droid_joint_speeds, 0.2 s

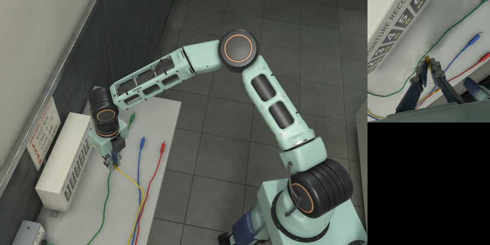R joints -109 -63 -118 91 -60 65 59, 490 -291 69, 0 0 -100, -79 -61 0, 10. Torso joints 436. Base. Camera 455 337 1123, -16 -57 -81, -98 19 6

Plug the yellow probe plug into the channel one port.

[-0.25, -0.05, 0.09, 0.01, -0.11, 0.08, -0.43, 1.00, 0.000, 0.000, 0.000, 0.00]
